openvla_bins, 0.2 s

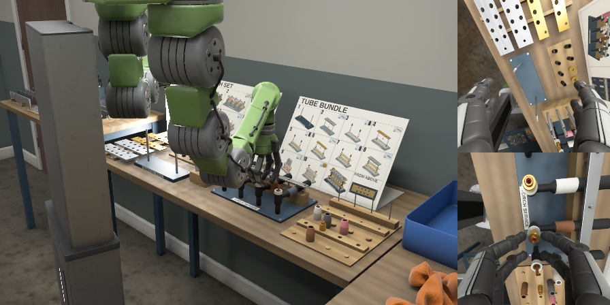R 104 81 1403, 0 94 35, 74 -24 63, 23, tips 19 -19 147, 18 19 147, -18 19 146, -18 -19 146. L -256 -159 1716, 0 93 36, 92 -14 37, 126, tips 18 74 147, 18 -74 147, -18 -74 147, -18 74 147. Base. Camera 1529, 0 -93 -35

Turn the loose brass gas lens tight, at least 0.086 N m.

131 126 133 128 44 95 46 128 128 128 128 128 128 128 128 128 128 128 128 128 128 128 128 128 128 255 128 128 128 128 128 128 128 128 128 128 128 128 128 128 128
